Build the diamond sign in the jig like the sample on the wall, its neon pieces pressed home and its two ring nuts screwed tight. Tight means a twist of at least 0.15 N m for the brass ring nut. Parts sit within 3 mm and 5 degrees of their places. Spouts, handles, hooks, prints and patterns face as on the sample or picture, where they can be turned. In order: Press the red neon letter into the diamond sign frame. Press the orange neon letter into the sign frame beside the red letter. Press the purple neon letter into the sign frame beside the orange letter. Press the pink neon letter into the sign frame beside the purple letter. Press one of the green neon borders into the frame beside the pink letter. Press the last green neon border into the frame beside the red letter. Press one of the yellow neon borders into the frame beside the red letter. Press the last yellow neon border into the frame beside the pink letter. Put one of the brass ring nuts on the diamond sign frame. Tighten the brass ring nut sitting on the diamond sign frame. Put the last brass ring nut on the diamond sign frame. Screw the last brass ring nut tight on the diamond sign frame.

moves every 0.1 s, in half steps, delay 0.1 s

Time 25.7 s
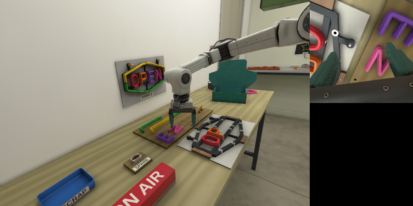C519 R521586400502600499404502528092e589506446

R407506503501572502500
R441518502501546502500
R470528501501524502500
R488526501
R497518499
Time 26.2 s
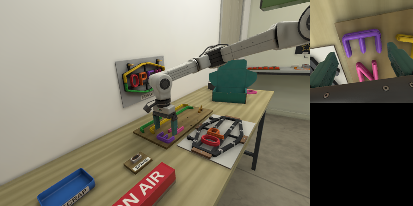C519 R504590400501600499427501569093e575512438

R500510500
hold
hold
hold
R501506502
R501514502501502502500
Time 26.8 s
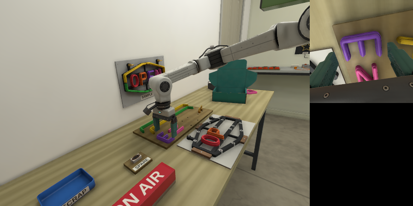C519 R504592400501600499427501568093e575513437

R501520502
R500522500
R500520500
R500516500
R500508500
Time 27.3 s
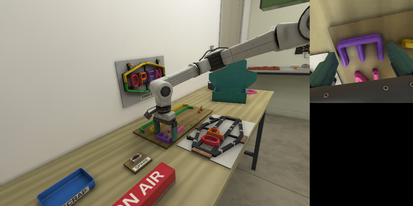C519 R504597401500600500428500569093e575516436

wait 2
R502500499500500500460
R500500500500500500460
R500500500500500500460
R500500500
R502500499500500500460
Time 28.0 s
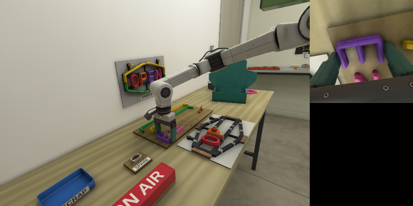C519 R504598401500600500428500569080e575516436

R502500499500500500490
R500500500500500500490
R500500500500500500490
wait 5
R500492500
R500480500
R500456500
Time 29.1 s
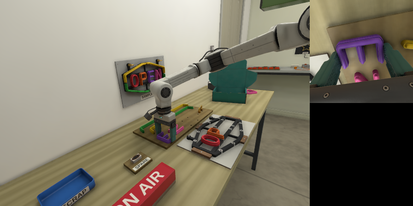C519 R504598401500600500428500569079e575516436

R506440501
R522440504
R546456507
R581476513
R611490517
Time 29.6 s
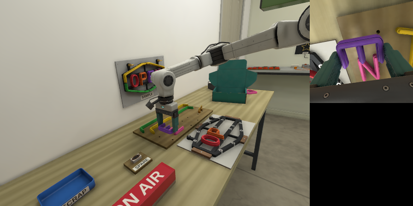C519 R509585401500600500427500569079e579509441

R629498519e609498539
R634500520501500497500e618496535
R636498521e626492528
R637498520
R637498520
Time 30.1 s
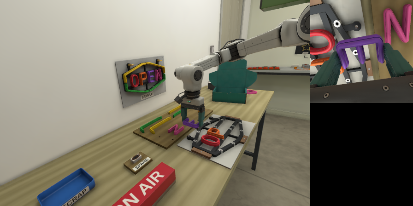C519 R541584406500600500428500569079e608507451

R632500519
R619504518
R599510515
R563526511
R531540503
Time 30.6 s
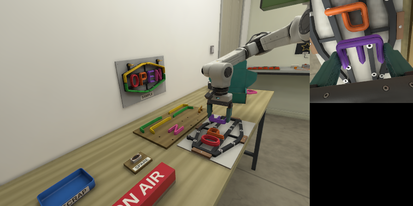C519 R573585411500600500428500569079e641502451

R510538500
R503524501
hold
R498502501
hold
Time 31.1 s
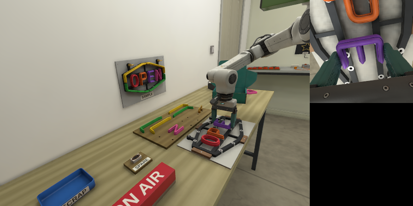C519 R577592412501600500428500569079e645505449

hold
hold
R501504497
R501508497498500501500
R502508499
R501508502
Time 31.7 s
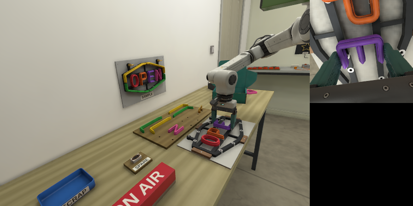C519 R577594412500600500427500569079e645506449

R500510500
R500512500e502514496
R502514499
R502518499
R500522500
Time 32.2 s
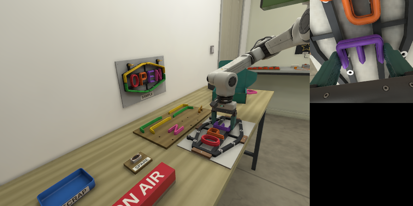C519 R577596412500600500428500569079e645508449

R500520500
hold
hold
R500514500
R500506500
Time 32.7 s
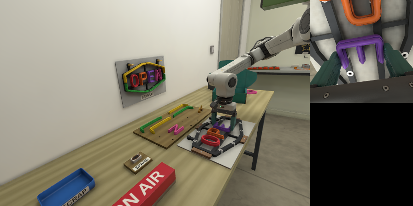C519 R577597412500600500428500569079e645508449

R500498500
R500494500
R500492500
hold
hold
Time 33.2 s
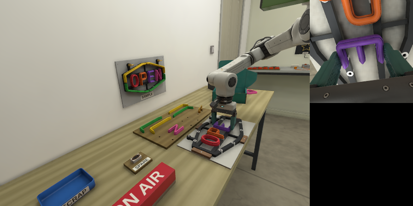C519 R577596412500600500427500569079e645508449

hold
R501506497
R501514497
R500506500
R500502500500500500510
R500500500500500500508
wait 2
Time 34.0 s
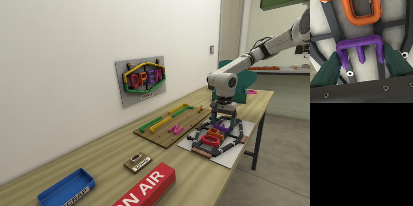C519 R577597412500600500428500569079e645508449

hold
hold
R500498500
R500492500
R500482500
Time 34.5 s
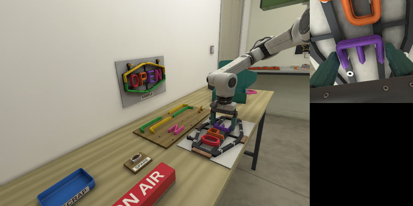C519 R577596412500600500428500569087e645508449

R500464500
R494450499
R472454502
R447466504500500500479
R414482505e420510514
